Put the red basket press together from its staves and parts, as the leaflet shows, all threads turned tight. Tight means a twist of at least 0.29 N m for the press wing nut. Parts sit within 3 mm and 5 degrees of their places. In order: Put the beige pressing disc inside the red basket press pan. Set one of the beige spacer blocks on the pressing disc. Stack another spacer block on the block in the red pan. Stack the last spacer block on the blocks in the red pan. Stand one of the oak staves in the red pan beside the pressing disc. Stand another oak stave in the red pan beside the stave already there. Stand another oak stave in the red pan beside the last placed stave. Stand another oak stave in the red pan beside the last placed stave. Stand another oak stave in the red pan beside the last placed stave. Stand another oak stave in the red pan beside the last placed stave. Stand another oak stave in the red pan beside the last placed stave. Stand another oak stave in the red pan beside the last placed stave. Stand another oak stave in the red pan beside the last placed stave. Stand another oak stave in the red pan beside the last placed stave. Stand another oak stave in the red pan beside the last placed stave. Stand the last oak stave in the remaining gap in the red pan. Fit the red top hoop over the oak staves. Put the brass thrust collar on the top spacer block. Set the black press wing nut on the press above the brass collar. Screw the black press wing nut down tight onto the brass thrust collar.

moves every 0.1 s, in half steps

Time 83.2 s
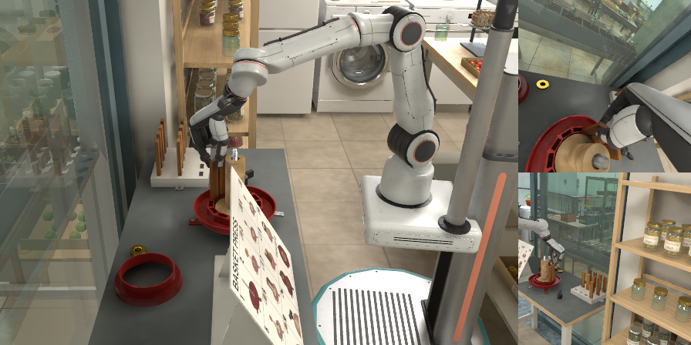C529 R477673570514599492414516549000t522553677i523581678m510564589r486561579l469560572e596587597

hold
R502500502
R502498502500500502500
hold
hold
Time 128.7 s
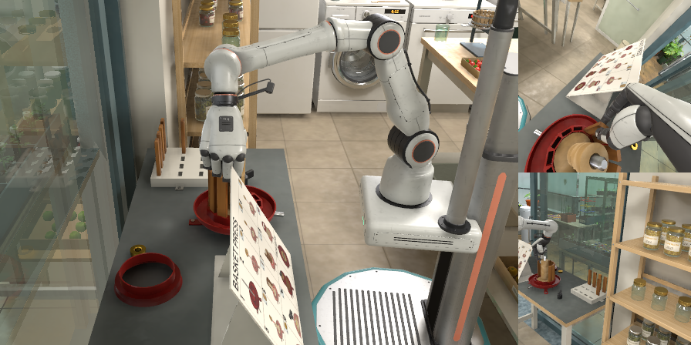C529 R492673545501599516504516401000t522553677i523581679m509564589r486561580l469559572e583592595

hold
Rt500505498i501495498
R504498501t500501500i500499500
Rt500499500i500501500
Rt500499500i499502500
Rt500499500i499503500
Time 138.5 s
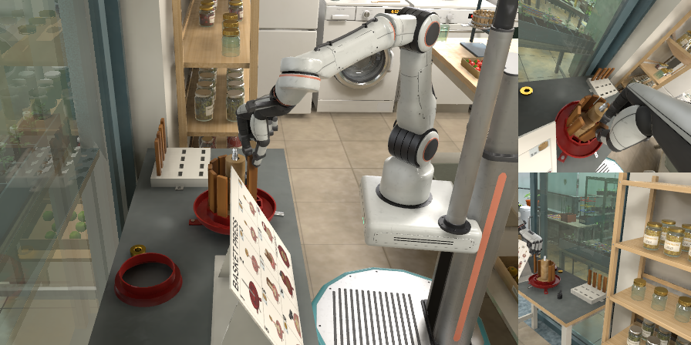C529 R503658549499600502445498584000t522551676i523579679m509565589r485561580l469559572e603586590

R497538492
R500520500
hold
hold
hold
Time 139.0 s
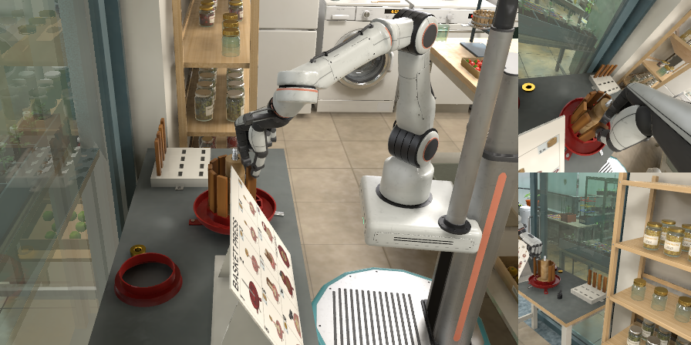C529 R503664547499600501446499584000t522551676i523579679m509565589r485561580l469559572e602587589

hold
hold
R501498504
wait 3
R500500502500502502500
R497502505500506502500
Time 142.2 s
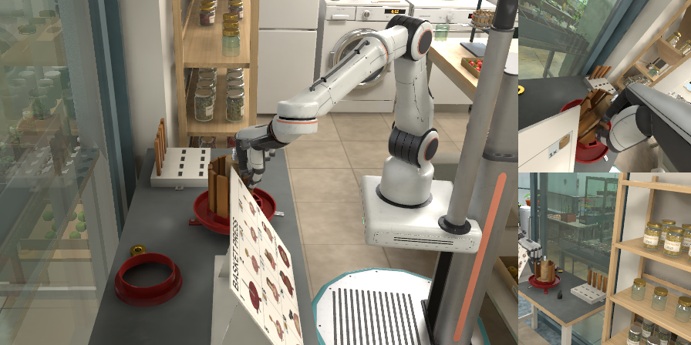C529 R501673548493599513452486587001t522550676i523580679m509565589r485561580l469559572e598589584

Rt500498500i500502500
Rt500495500i499507500m500499502r500499502l500499502
Rm500501505r500500505
Rt500498501m500499507r500499506l501498507
Rt500501501i499502500m500498511r501495506l501499505
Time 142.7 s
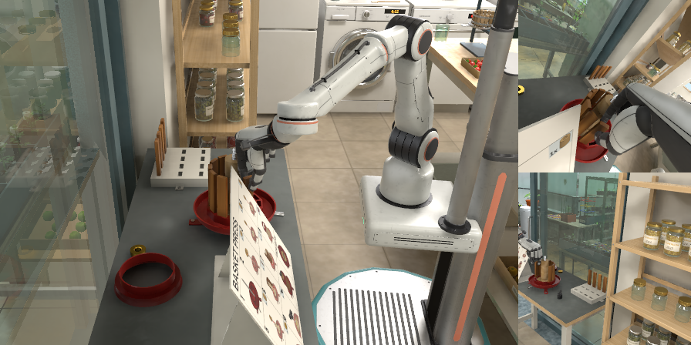C529 R501673548493599513452485587008t521545677i523586678m509564595r486560585l469557577e598589584

R500494502t500501500r500496506l502497505
R500474502m499501504r500499507l501498504
R500452502i499502500m499500503l501499504
R497438505498498500500r500500503
R487438508498496500500i500500499r500500501l500500502
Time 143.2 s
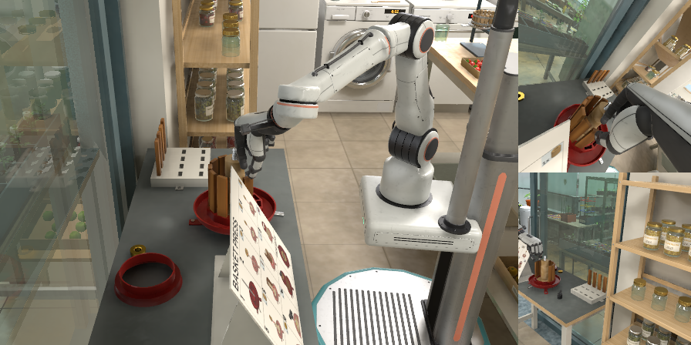C529 R500663548493599512451486586007t521546676i522587678m509562604r486557593l470555583e599588585

R470452513498490498500i500499500m500500502
R452470517498484498500
R433490524498478498500
R416502531498472498500
R409508540496470499500
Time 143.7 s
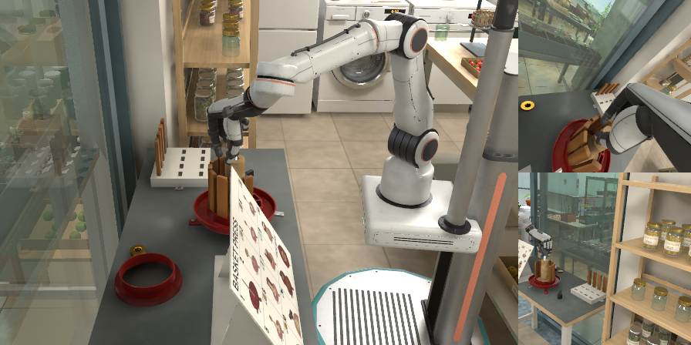C529 R485658553494599509437489577007t521546676i522587678m509562605r486557594l469555584e596589587

R412510547494468499500
R416508559494466499500
R423510568496466499500
R433510577496466501500
R440510584496468501500
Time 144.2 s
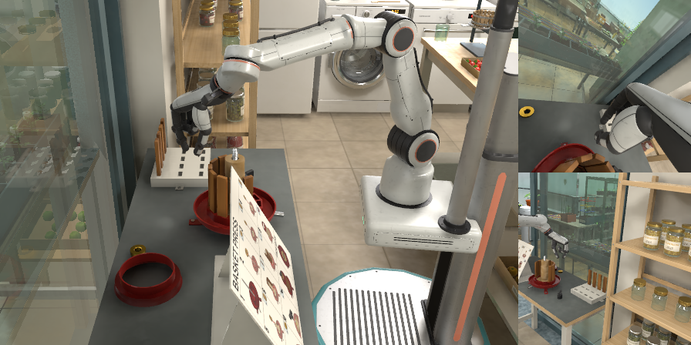C529 R461662571497600503414496551007t521546676i522586678m509562605r486557594l469555584e590589593

R444508587496470501500
R445510589496468499500
R445510589496468499500
R445510591498470498500
R447510589498470498500
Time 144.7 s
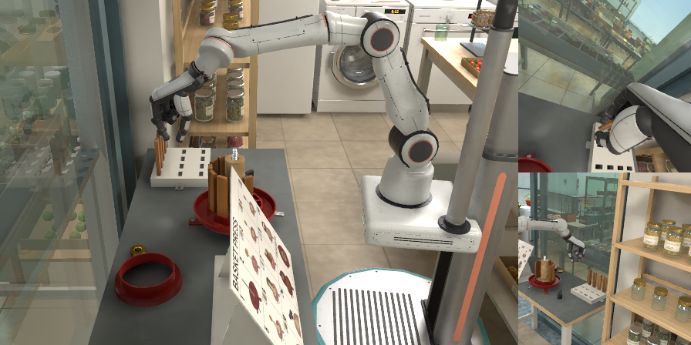C529 R447664591501600501404501527007t521546676i522586678m509562605r486557594l469555584e582592601

R446510587498470498500
R450510584498470498500
R455510576498474498500
R462514560500480500500
R472518545500484500500
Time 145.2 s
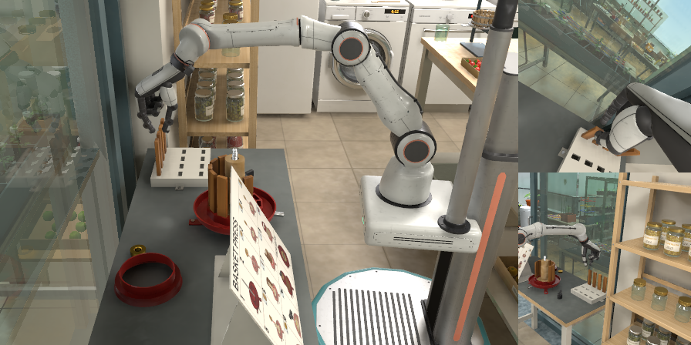C529 R433668613505600500400505499007t521546676i522586678m509562605r486557594l469555584e567601609

R486524528500490500500
R494526513
R499518504
hold
hold
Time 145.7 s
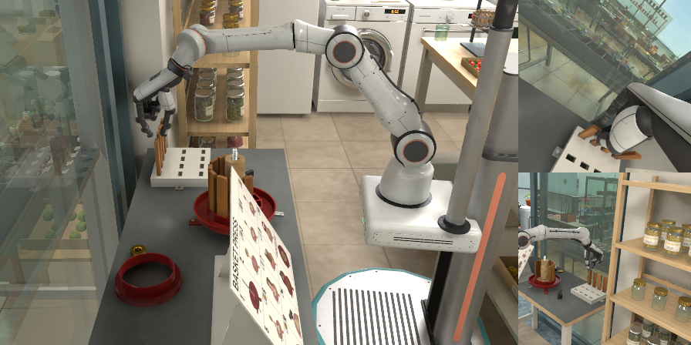C529 R431673616505600500400505496007t521546676i522586678m509562605r486557594l469555584e564604612

hold
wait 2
R504498499
R504498497
hold
hold
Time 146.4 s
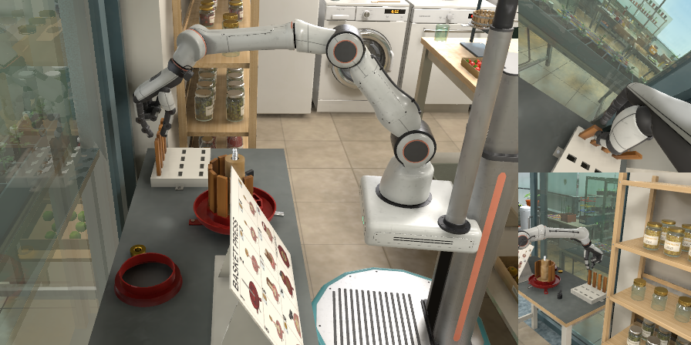C529 R431673615505600500400505497007t521546676i522586678m509562605r486557594l469555584e564603611

hold
R502516502
R501534504t500502500i500496500
R500540502t500504500i501494500
R502532502i501494500
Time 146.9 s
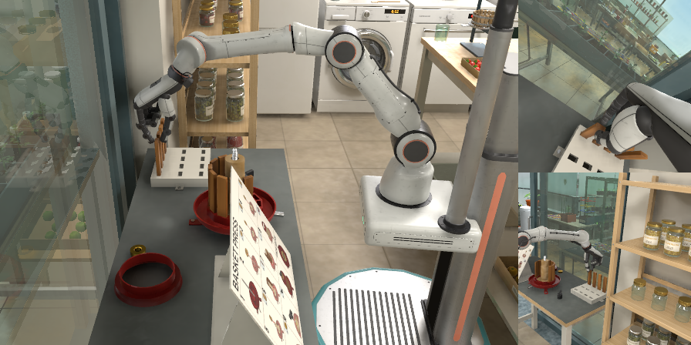C529 R431678616505600500400505497005t521547676i522584679m509562606r486557594l469555584e564604612

R504516499t500504500i501494500
Rt500503500i501494500
Rt500501500i500497499
Rt501505498i501494497m500500498r500500498l501501499
Rt501509497i501492496m500499495r500500496l501501496
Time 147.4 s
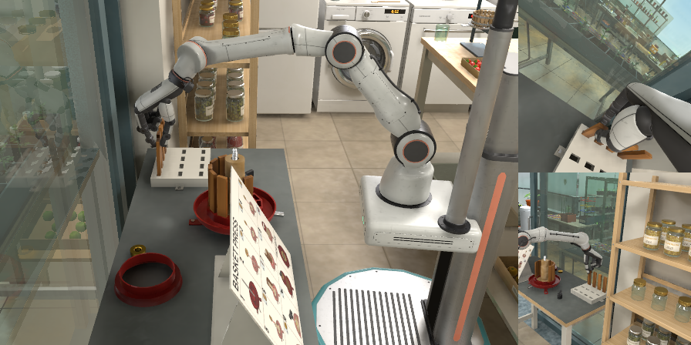C529 R431681615505600500400505497000t521550677i523579678m509562605r486557593l470555584e564604611

R500494502t501510497i501491497r500500496
R502474502m500500495r500500496l501501496
R502452502m500500495r500500496l501501496
R502434500r500501496
R506434499m500500496r500501496l500501497
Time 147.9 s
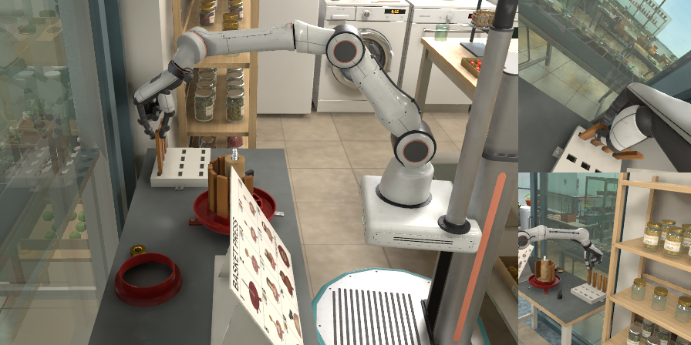C529 R431673616504600500400504497000t521551676i523578678m509562597r486557586l470557577e564603611

R516442496m500500496r500501496l500501497
R531458489500504500500
R556474480500508500500m500500496r499501497l500501497
R577486472500510502500
R590492466500512502500m500501497r499502498l500501498
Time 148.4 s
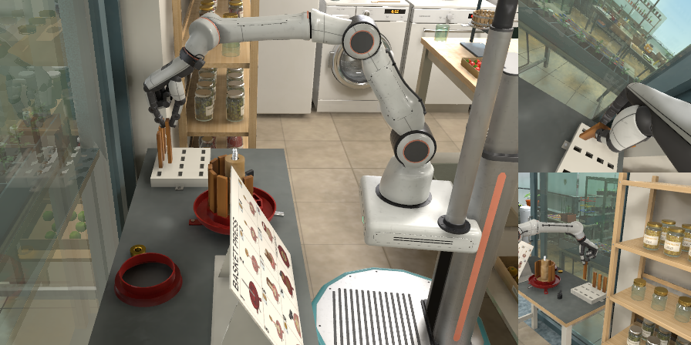C529 R442663611503600500400503502000t521551676i523578678m509562592r486558581l469559573e577595609

R598494463500512500500
R602494463500514500500m500501498r500502499
R602492463500514500500
R601492461500514498500
R601494461500514498500
